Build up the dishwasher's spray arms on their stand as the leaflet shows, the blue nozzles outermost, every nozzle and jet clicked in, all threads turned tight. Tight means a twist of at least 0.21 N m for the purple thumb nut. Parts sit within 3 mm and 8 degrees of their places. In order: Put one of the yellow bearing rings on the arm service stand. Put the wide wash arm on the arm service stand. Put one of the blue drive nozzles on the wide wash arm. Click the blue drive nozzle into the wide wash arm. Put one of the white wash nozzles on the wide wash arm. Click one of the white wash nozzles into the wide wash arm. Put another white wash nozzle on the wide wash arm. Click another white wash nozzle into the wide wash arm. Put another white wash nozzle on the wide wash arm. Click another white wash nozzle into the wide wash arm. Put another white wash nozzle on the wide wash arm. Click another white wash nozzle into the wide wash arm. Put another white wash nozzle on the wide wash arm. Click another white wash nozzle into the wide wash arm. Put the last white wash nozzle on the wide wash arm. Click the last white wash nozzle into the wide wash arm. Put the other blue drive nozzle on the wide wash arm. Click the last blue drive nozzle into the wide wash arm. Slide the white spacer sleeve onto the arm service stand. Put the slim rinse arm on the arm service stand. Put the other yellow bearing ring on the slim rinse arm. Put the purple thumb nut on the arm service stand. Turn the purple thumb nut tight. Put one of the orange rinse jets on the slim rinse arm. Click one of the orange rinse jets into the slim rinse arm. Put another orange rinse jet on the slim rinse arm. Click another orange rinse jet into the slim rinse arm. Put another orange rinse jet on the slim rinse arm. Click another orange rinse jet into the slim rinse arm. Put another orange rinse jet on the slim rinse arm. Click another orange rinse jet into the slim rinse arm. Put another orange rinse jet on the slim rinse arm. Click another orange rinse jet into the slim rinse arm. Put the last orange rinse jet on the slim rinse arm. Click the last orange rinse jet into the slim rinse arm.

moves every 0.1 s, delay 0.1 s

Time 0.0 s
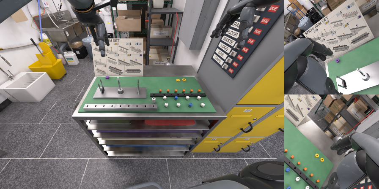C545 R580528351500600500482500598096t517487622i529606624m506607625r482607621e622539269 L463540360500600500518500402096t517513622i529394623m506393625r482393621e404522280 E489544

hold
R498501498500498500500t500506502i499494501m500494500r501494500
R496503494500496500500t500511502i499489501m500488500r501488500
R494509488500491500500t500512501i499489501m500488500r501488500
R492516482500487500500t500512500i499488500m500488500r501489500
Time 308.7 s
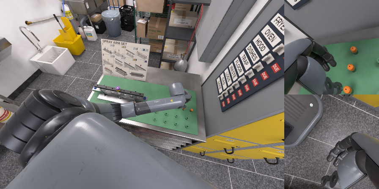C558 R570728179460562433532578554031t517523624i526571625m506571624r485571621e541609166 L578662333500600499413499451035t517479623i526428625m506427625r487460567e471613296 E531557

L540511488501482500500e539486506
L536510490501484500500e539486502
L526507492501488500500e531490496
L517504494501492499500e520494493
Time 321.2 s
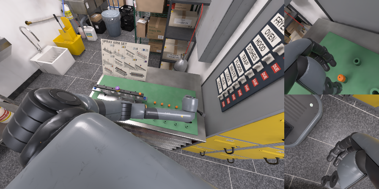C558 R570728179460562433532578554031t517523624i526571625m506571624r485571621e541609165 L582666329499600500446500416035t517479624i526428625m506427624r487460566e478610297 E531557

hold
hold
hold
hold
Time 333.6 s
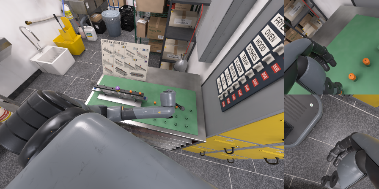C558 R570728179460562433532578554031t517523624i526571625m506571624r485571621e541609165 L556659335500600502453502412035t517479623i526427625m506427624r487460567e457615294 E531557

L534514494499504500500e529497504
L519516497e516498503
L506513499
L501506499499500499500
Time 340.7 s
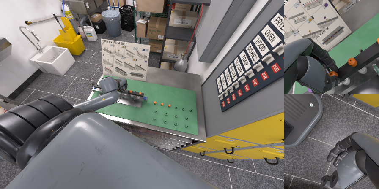C558 R570728179460562433532578554031t517523624i526571625m506571624r485571621e541609165 L471649354501600503477503403007t517466623i524442624m506442624r486457556e397591269 E531557

Lt500501500i500499500m500499500
Lt500501500i500498500m500498500
Lt500502500i500498500m500497500
Lt500503500i500497500m500497500
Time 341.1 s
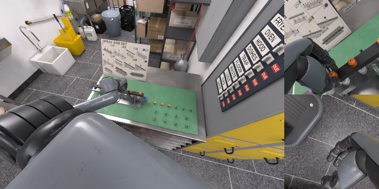C558 R570728179460562433532578554031t517523624i526571625m506571624r485571621e541609165 L471649354501600503477503403011t517468623i525440625m506440624r486457556e397591269 E531557

hold
Lt500501500i500497500m500498500r500501503
Lt500501500r500501505
Li500498500r500500506
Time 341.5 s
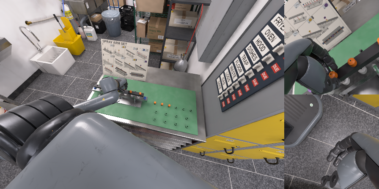C558 R570728179460562433532578554031t517523624i526571625m506571624r485571621e541609165 L471649354501600503477503403017t517470623i525437625m506437624r487458558e397591269 E531557

Lm500499500r500501506
Lr500501505
Lr500501504
Lr500501502
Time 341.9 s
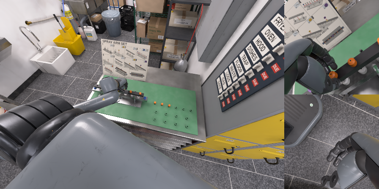C558 R570728179460562433532578554031t517523624i526571625m506571624r485571621e541609165 L471649354501600503477503403018t517470623i525436625m506436624r487459565e397591269 E531557

L500497500
L499493501
L499493501
hold
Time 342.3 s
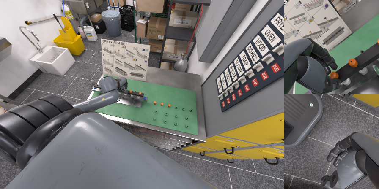C558 R570728179460562433532578554031t517523624i526571625m506571624r485571621e541609165 L470647354501600503477503403018t517470623i525436625m506436624r487460566e397590269 E531557

hold
hold
Lt500496500i500505500m500505500
hold
Lt500496500i500505500m500505500
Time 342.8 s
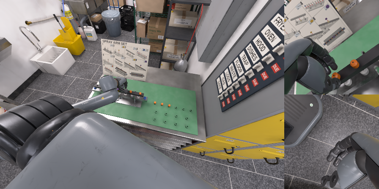C558 R570728179460562433532578554031t517523624i526571625m506571624r485571621e541609165 L470647354501600503477503403012t517468623i525439625m506439625r487460566e397590269 E531557

Lt500496500i499505500m500505500
Lt500496500i500505500m500505500
Lt500496500i499506500m500505500
Lt500501500i500501500m500505500
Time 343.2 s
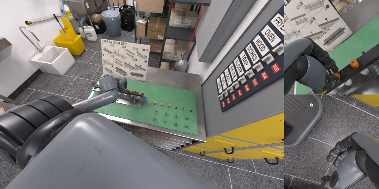C558 R570728179460562433532578554031t517523624i526571625m506571624r485571621e541609165 L470647354501600503477503403004t516465624i524444625m506444625r487460566e397590269 E531557

Lt501493498i500504498m500503498
Lr500500498
Lt501491498i500504499m500504498
L500503499r500499498
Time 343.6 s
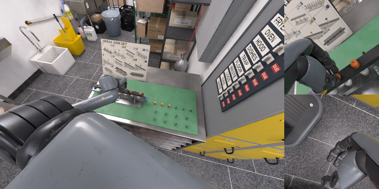C558 R570728179460562433532578554031t517523624i526571625m506571624r485571621e541609165 L470647354501600503477503403002t517463623i524445624m506445625r487460565e397590269 E531557

L500507499r500499498
L500511499
L500514499
L500515499m500505498
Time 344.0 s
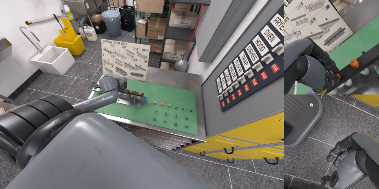C557 R570729180460562433532578554031t517523624i526571625m506571624r485571621e541609166 L471647355501600505477505403001t517463624i524446625m506445625r487459563e397591270 E531557

L500515499i500504499m500504498
hold
L500515499
hold
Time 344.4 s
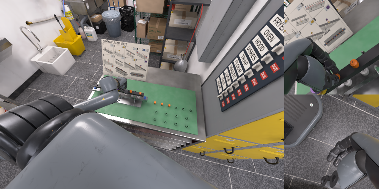C557 R570729180460562433532578554031t517523624i526571625m506571624r485571621e541609167 L471647355501600505477505403001t516463624i524446625m506445625r487459563e397591270 E531557

L500510499t501496499i500502499m500502499
L500500500t501500500i500499500m500501500
L500491500t500501500m500499500e495493503
L501484500t500502500i500499500m500499500e494491504
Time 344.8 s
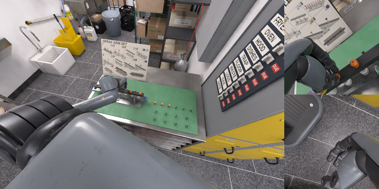C558 R570728179460562433532578554031t517523624i526571625m506571624r485571621e541609165 L470646354501600503477503403002t517463624i524445625m506444625r487459563e396589269 E531557

L503478499t500504500i500495500m500496500r500500501
L507475497t500509500i501489500m500491500r500501502
L517481496500502500500t500514500i501485500m500486500r500501503
L529495495500503500500t500512500i501487500m500487500
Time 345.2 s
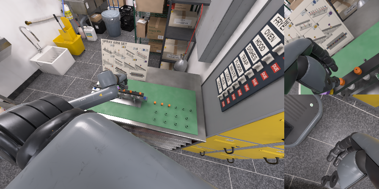C558 R570728179460562433532578554031t517523624i526571625m506571624r485571621e541609166 L474637354501600503476503403020t517472624i525435625m506435625r487460565e396588273 E531557

L539508493500504500500t500507500
L545514491499504500500r500500501
L548516489499504501500e527523522
L549516489500505500500e530523521
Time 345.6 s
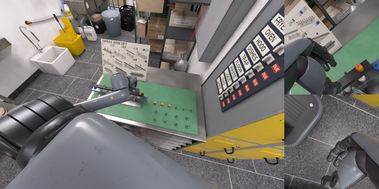C558 R570728179460562433532578554031t517523624i526571625m506571624r485571621e541609165 L493642349500600502470502404035t517479624i526428625m506427625r487460566e405597281 E531557

L549517489500505500500e532523517
L549517489499505500500
L549516490499505500500
L549517490499505500500
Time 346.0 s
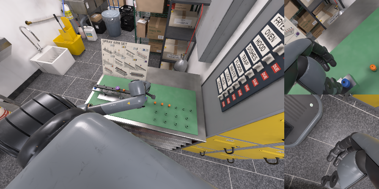C558 R570728179460562433532578554031t517523624i526571625m506571624r485571621e541609165 L514649345500600502463501407035t517479624i526428625m506427625r487460567e421607288 E531557

L549517489500504499500
L549516489500504499500
L549516489499505500500e538510510
L549517490499505500500e539507510
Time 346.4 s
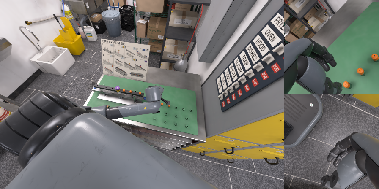C558 R570728179460562433532578554031t517523624i526571625m506571624r485571621e541609166 L536656340500600501457500410035t517479624i526427625m506427625r487460567e438613292 E531557

L546517491500505499500e537505507
L541515491500504499500e533504504
L530515493500503500500
L516516496
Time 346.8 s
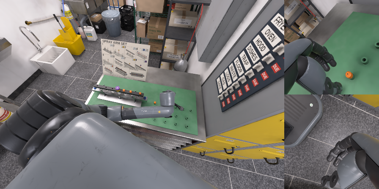C558 R570728179460562433532578554031t517523624i526571625m506571624r485571621e541609165 L553663336499600500452500412035t517479624i526427625m506427625r487460567e453615294 E531557

L505513498
L501506500
hold
hold
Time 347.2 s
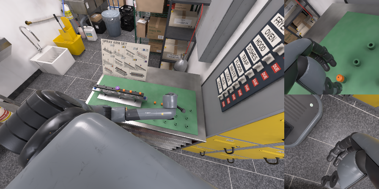C558 R570728179460562433532578554031t517523624i526571625m506571624r485571621e541609165 L555666335500600500451500413035t517479624i526427625m506427625r487460567e455615293 E531557

hold
L500507501t500493500i499506500m500507500
L500514501t500488500i499512500m500512500
L500517500t500487500i499513500m500513500
L500515500t501497499i500502499m500502499
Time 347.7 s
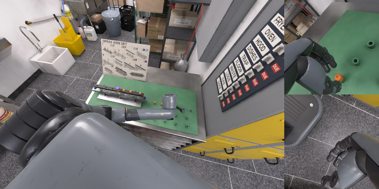C558 R570728179460562433532578554031t517523624i526571625m506571624r485571621e541609165 L555670336500600500451500413019t516471624i525436625m506436625r487460567e455616293 E531557

L500510500t501487496i499507498m500507497r500500498
Lt500499499i500502499m500502499r500499500
Lt501489497i499508498m500508498r500500499
Lt503478492i499513496m500511496r500500497
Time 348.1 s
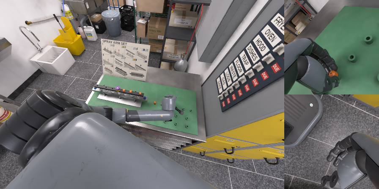C558 R570728179460562433532578554031t517523624i526571625m506571624r485571621e541609165 L555674336500600500451500413009t517466623i525440624m506440624r487460566e455616292 E531557

Lt504471487i499515494m500514493
Lr500500497
Lt504473488m500512494r500500497
Lt503476490i499514495
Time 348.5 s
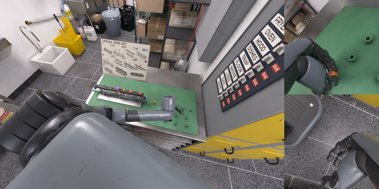C558 R570728179460562433532578554031t517523624i526571625m506571624r485571621e541609165 L555674336500600500451500413005t517464622i525441624m506442624r487460562e455616292 E531557

Lt503482493i499511496m500509496r500500497
L499499500t502486495i499508497m500506497r500499497
L499493500t502488496i499507498m500506498
L498487502t502489497m500505498r500499498
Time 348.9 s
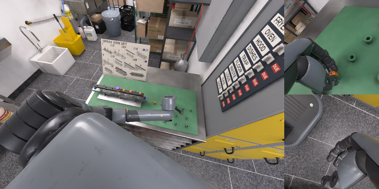C558 R570728179460562433532578554031t517523624i526571625m506571624r485571621e541609165 L555673336500600500451500413006t517464622i525441624m506442624r487459559e455616292 E531557

L490486507500499500500r500499498
L480487513
L469486521499498500500t501489496i500506498r500499499e474494507
L461484527500497500500t501490497m500504498e468491509
